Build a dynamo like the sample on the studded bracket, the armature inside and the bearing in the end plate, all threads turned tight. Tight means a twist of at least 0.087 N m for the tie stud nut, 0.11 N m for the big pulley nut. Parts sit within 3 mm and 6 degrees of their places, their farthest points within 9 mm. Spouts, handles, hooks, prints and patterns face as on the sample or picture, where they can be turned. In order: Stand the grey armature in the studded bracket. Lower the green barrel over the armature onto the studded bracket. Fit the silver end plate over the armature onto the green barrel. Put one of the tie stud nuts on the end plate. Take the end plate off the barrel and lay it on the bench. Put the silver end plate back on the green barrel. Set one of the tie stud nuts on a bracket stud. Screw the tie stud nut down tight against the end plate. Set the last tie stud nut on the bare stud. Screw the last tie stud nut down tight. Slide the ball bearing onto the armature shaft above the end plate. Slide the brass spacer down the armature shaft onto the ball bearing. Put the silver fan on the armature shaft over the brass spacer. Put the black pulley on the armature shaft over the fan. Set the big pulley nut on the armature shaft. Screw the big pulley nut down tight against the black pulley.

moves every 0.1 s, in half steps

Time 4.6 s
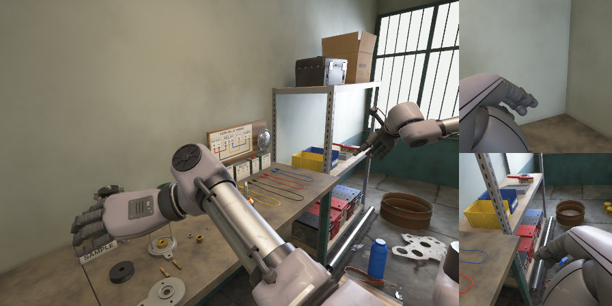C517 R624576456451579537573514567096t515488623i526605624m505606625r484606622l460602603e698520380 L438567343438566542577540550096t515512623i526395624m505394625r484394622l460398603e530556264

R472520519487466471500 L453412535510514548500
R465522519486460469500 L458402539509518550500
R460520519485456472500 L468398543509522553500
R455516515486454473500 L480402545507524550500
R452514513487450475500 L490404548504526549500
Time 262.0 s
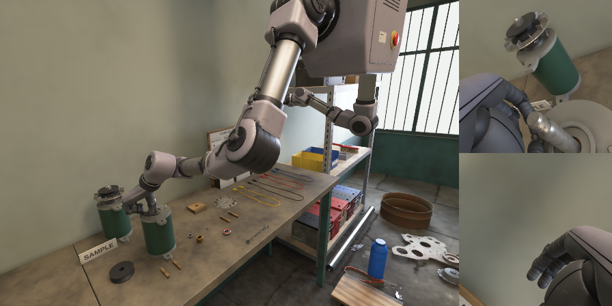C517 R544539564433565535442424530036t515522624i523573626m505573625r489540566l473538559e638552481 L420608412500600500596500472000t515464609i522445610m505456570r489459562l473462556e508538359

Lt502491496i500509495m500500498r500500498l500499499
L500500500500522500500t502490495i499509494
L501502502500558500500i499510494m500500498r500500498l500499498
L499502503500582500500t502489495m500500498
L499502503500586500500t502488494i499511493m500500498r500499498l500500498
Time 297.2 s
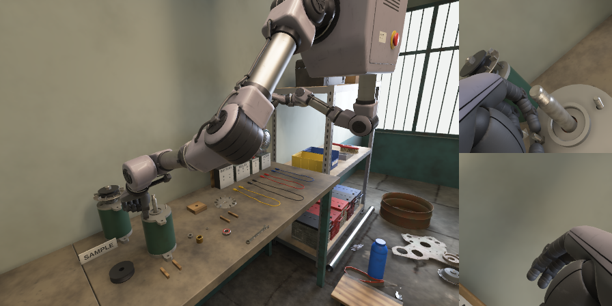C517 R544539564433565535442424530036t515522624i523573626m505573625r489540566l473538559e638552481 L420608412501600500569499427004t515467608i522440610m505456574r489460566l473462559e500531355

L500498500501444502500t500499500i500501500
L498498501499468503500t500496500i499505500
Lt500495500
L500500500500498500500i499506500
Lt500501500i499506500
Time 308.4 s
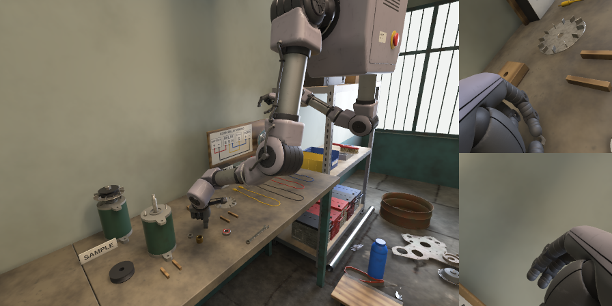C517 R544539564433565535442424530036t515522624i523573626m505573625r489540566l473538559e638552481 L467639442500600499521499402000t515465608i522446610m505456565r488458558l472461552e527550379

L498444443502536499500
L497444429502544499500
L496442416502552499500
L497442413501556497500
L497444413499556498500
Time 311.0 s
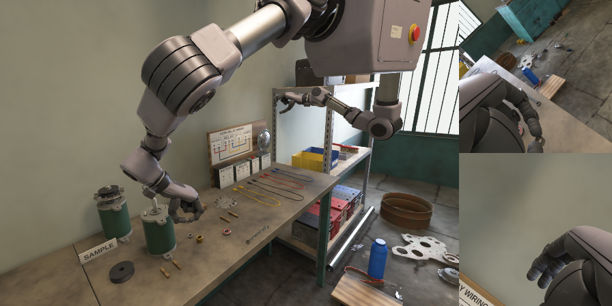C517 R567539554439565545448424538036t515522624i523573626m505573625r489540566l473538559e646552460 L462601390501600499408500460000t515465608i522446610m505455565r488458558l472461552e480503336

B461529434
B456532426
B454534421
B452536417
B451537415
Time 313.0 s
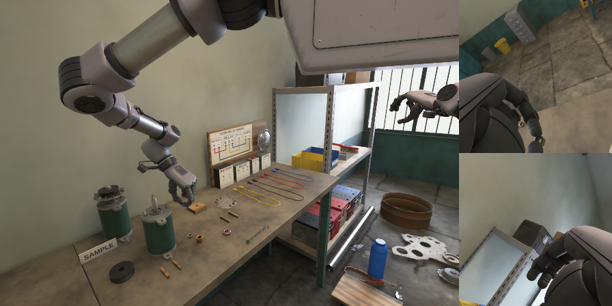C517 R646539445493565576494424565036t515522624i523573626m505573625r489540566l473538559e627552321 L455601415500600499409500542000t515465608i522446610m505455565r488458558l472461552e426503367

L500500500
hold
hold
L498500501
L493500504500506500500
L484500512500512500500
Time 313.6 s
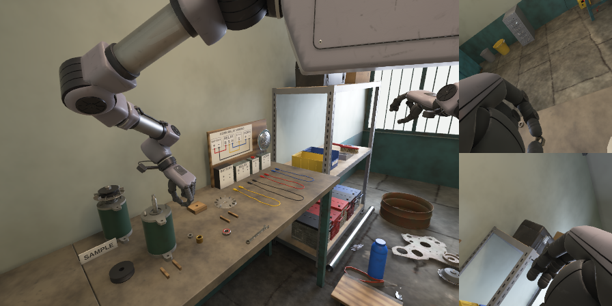C517 R646539445493565576494424565036t515522624i523573626m505573625r489540566l473538559e627552321 L454601415500600499410500544000t515465608i522446610m505455565r488458558l472461552e426503367

L470500523500524500500
L454502532500534500500
L446502538500540500500
L447502537501540502500
L460500527501532502500
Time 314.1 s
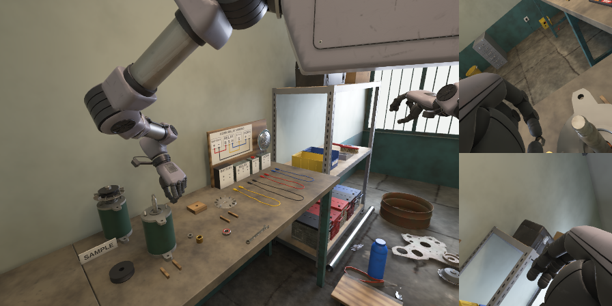C517 R646539445493565576494424565036t515522624i523573626m505573625r489540566l473538559e627552321 L442601424500600500427500569000t515465608i522446610m505455565r488458558l472461552e434515372

L474500516501520502500
L488500507500510500500
L497500502
hold
L500500500499500503500
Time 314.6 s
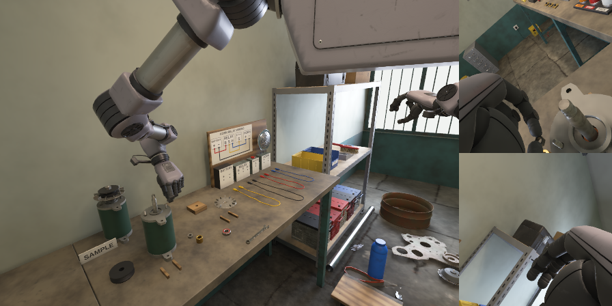C517 R646539445493565576494424565036t515522624i523573626m505573625r489540566l473538559e627552321 L440601425501600500432500573000t515465608i522446610m505455565r488458558l472461552e436518375

hold
hold
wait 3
L501502502
hold
hold
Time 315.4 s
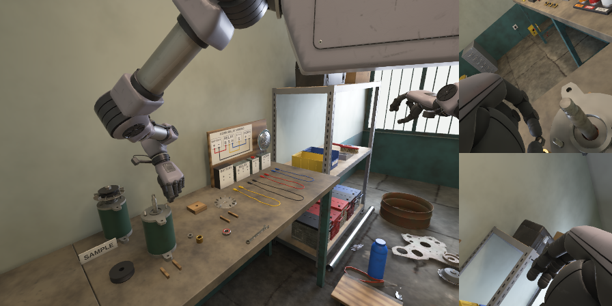C517 R646539445493565576494424565036t515522624i523573626m505573625r489540566l473538559e627552321 L440602425500600500432500573000t515465608i522446610m505455565r488458558l472461552e437519375

hold
L495502496
L491504494
L489506493
L490506495
L492506495
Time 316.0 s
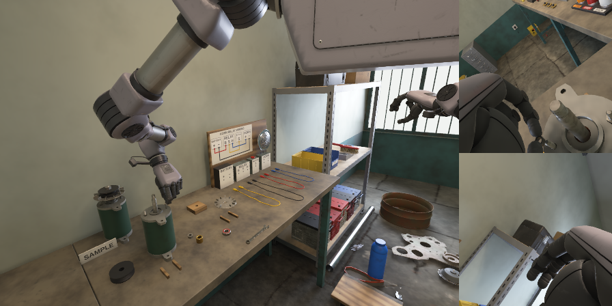C517 R646539445493565576494424565036t515522624i523573626m505573625r489540566l473538559e627552321 L438603424500600500432500573000t515465608i522446610m505455565r488458558l472461552e437518375

L495504496
hold
hold
hold
L498500501
hold
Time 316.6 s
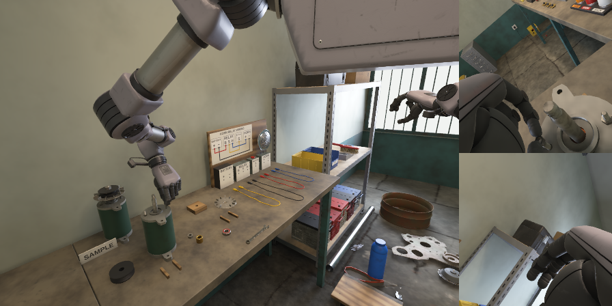C517 R646539445493565576494424565036t515522624i523573626m505573625r489540566l473538559e627552321 L437603423500600500432500573000t515465608i522446610m505455565r488458558l472461552e437518375

hold
L500502500
L500504500
L500504500
hold
L500502500
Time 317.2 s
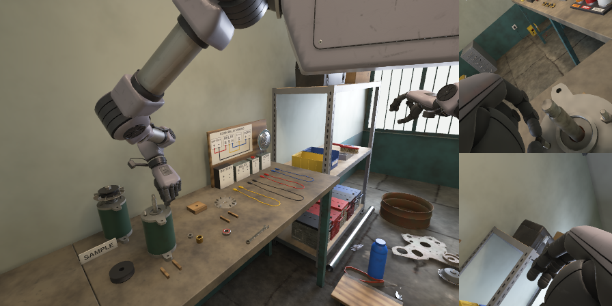C517 R646539445493565576494424565036t515522624i523573626m505573625r489540566l473538559e627552321 L437604424500600500432500573000t515465608i522446610m505455565r488458558l472461552e437519375

hold
hold
hold
L500502500
L500504500
L500506500502492499500
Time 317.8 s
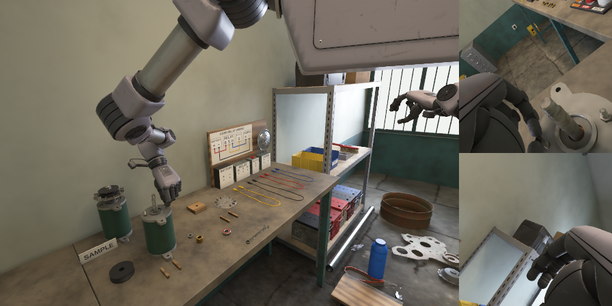C517 R646539445493565576494424565036t515522624i523573626m505573625r489540566l473538559e627552321 L437604424500600500432500573000t515465608i522446610m505455565r488458558l472461552e438520375

L498508501502482499500
L498508501500466500500
L499506503500454500500
L498504501500448500500
L498506501500446500500
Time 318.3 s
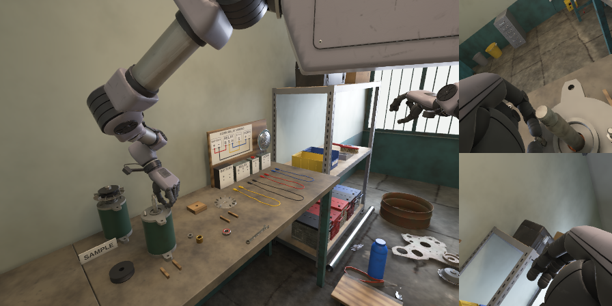C517 R646539445493565576494424565036t515522624i523573626m505573625r489540566l473538559e627552321 L437606424500600500411500545000t515465608i522446610m505455565r488458558l472461552e434516373

L499504503500456500500
L498504501502468499500
L498502501502484499500
hold
hold
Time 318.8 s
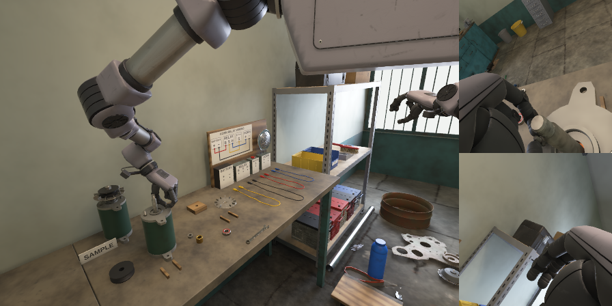C517 R646539445493565576494424565036t515522624i523573626m505573625r489540566l473538559e627552321 L437607424500600500403500526000t514465608i522445610m505455565r488458558l472461552e431512371

L502502499500524500500t501495498i499505498
L501502497500554500500t502494498i500506497m500500499r500499499
L502502496500588500500i500507497l500499499
L501502495500612500500t501493497r500499499
L501502495498624501500m500500499r500500499
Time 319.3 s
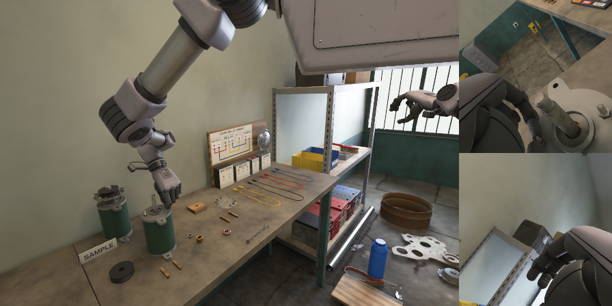C517 R646539446493565576494424565036t515522624i523573626m505573625r489540566l473538559e627552321 L437607423501600501440500580000t514464608i522446610m505455564r488457557l472460551e439521375

L500502496498618501500t501495498i500505497
Lt501498499i500502499
L500502500498504501500t500501500i500499500m500500501r500500501
L499502503500440500500t500501500
L500500504500406500500t500501500i500498500
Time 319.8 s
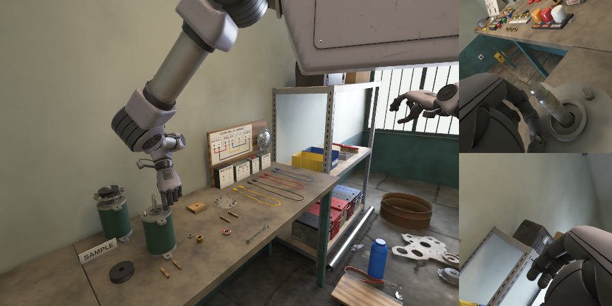C517 R646539445493565576494424565036t515522624i523573626m505573625r489540566l473538559e627552321 L437607423500600500451500587000t515465608i522445610m505455564r488457557l472460551e444527376

L498498504500428500500t500502500
L501498502500468500500t500503500i500497500
L503500501t500502500i500497500m500500501l500501501
Lt501500500i500496500m500501503r500501502l500501503
Li500498500m500501505r500501505l501502505
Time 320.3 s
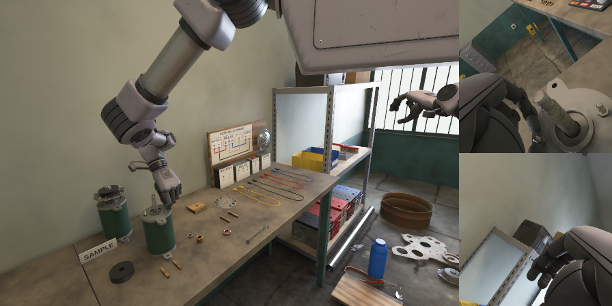C517 R646539445493565576494424565036t515522624i523573626m505573625r489540566l473538559e627552321 L437607424500600500432500574004t515467608i522440610m505456566r488458558l472461553e440522375

Lm500500506r500501505l500502505
L500500500500474500500m500500506r500501505l500501504
L499502503500426500500r500502504l500500503
L495500503499410498500t500497501i500504500m500500503r500501503l500500502
L497498502499430498500t500496501i499505500m500500502r500501502
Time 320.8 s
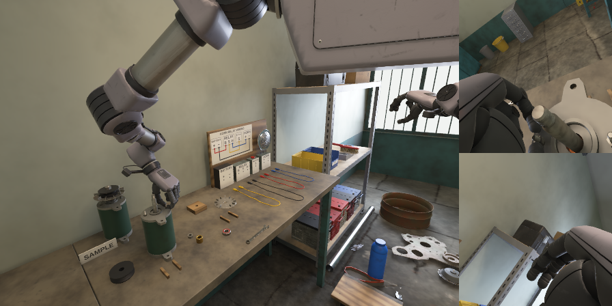C517 R646539445493565576494424565036t515522624i523573626m505573625r489540566l473538559e627552321 L437607424500600499407500537001t515466608i522442610m505456574r489460565l473462559e434516373

L498498501501462497500t500496500i500505500
L500500500502488499500t500501500i499505500
L501502497500514500500i500503500
L501502497500536500500t501497498i500504497m500500499r500500499
L499502498500564500500t501495498m500500497r500499498l500500498
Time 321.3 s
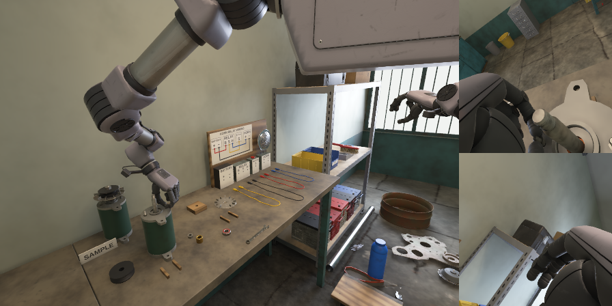C517 R646539445493565576494424565036t515522624i523573626m505573625r489540566l473538559e627552321 L437607424501600500410501543000t515465608i522446609m505456574r489460565l473462559e433515373

L500502496500596500500t501494498i500504498r500500497
L501502495500618500500m500500497r500500497l500500498
L500502496500628500500t501494498i500506498m500500497r500500497l500499498
L500502496500594500500t501497499i500503499m500500499r500499500l500500499
L499502498498534501500t501500500i500500499m500500502r500500502l500500501
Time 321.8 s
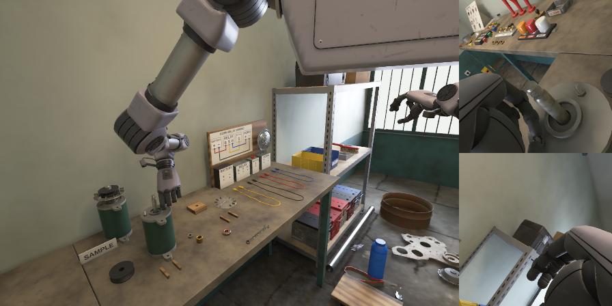C517 R646539445493565576494424565036t515522624i523573626m505573625r489540566l473538559e627552321 L437607423501600500476500597000t515465609i522445610m505456570r489459562l473462556e445528376

L500502500499470503500t500501500i500499500
L499502503499416503500i500498500
L499502503500386500500t500502500i500498500
L498500504499374498500t500502500i500498500
L498498504499390498500t501497499i500502499m500500502r500500502l500501502
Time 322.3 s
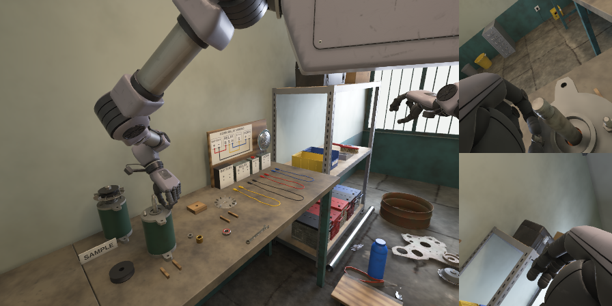C517 R646539445493565576494424565036t515522624i523573626m505573625r489540566l473538559e627552321 L437607424500600499413500549002t515467608i522443609m505456572r489460564l473462558e437519374

L498498504499428498500t501494498i500505498m500501500r500500501l500500501
L499498503502464499500t501493498i500505498m500500498r500500498l500500499
L500500500502488499500t501496499m500500497l500500498
L502500499502512499500m500500497r500500497l500500498
L502500499502534499500t501495498i500505498r500499498l500499498
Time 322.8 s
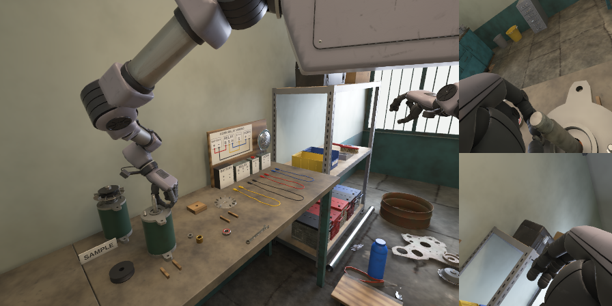C517 R646539445493565576494424565036t515522624i523573626m505573625r489540566l473538559e627552321 L437607424501600500406500534000t516464608i522445609m505456570r489460562l473462557e432513372

L503502498500564500500t501494497i500506497m500500498r500499498
L502502496500596500500t501493497m500500497r500499498l500499498
L501502495500618500500t501492496i499507496r500499497l500500498
L501502495500626500500m500499498l500499498
L501502497498592501500t501496498i500504498m500499500r500500499l500500499
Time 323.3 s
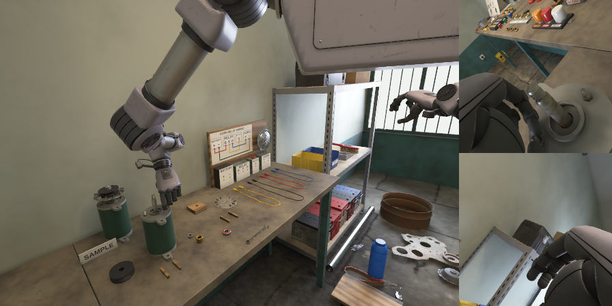C517 R646539446493565576494424565036t515522624i523573626m505573625r489540566l473538559e627552321 L437607423501600500468500595000t515464608i522445609m505456566r488458558l472461553e444526376

L502502499498536501500t501500500i500500501m500500501r500501502l500500501
L500502500501470502500t500501500i500499500
L501502502501416502500
L499502503498386501500t500502500i500498500
L498500504499372498500t500502500i500498500
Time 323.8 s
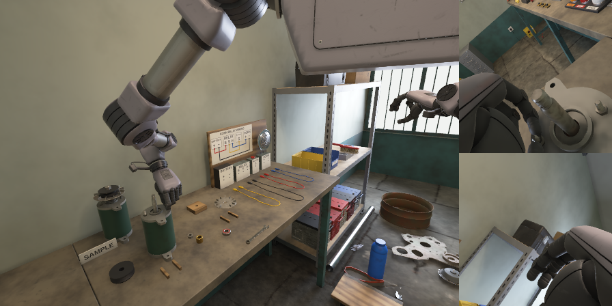C517 R646539446493565576494424565036t515522624i523573626m505573625r489540566l473538559e627552321 L437607424500600500426500567001t515466608i522443609m505456567r488459560l473461555e440523376

L498498504499390498500t500499500i499504500m500500507r500501506l500501505
L497498502499428498500t500499500
L499498503502462499500i499505500l500501504
L498500501502488499500t501497499i500502498m500500501r500500501
L498500501502512499500t501495498i500503497m500500498r500500498l500500498
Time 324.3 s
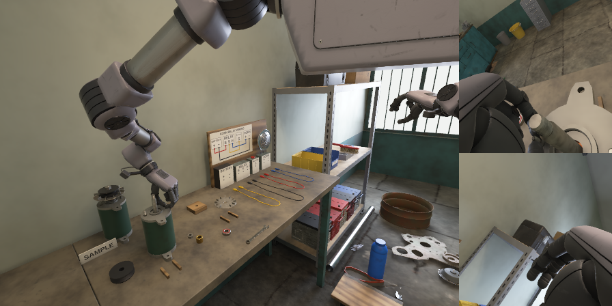C517 R646539445493565576494424565036t515522624i523573626m505573625r489540566l473538559e627552321 L437607424501600500404501529000t515465608i522445610m505456574r489460566l473462560e432513371

L500500500500534500500m500500497r500500497
L502500499500564500500t501495499i500505498m500500497r500500497l500500497
L502502496500596500500i500505497m500500497r500500497
L501502495500618500500t501494498i500506497m500500497l500500498
L500502496500624500500m500500497r500499498l500499498
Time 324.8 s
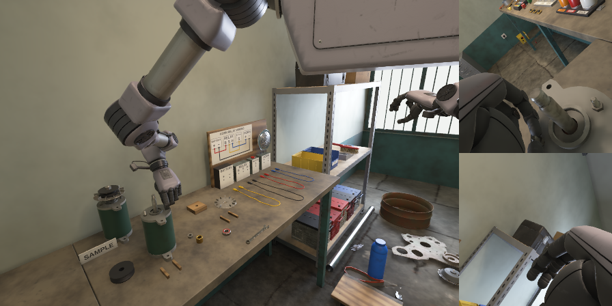C517 R646539446493565576494424565036t515522624i523573626m505573625r489540566l473538559e627552321 L437607423501600500449500586000t515464608i522445610m505456569r489460562l473462556e441523376

L501502497500594500500t501497499i500503499m500500499r500499500l500500499
L501500497498536501500t501500500i500500501m500500502r500500501l500500501
L500502500499468503500t500501500i500499500
L499502503501416502500
L499500503500412500500t500502500i500498500
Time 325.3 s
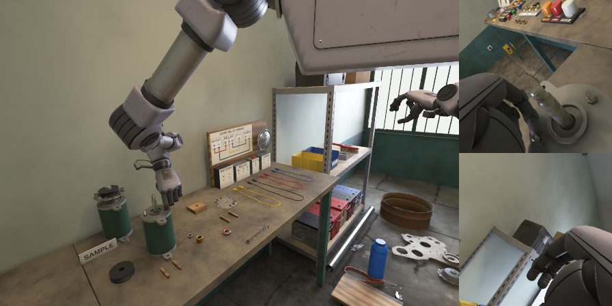C517 R646539445493565576494424565036t515522624i523573626m505573625r489540566l473538559e627552321 L437607423500600500443500582000t515465608i522444610m505456570r489460562l473462556e443525376

L498498501499448498500t500502500i500498500
Lt500502500i500496500m500500501r500500501l500500501
Lt500501500m500500502r500500502l500500502
L500500500m500500503r500500503
L500500500500474500500l500501502
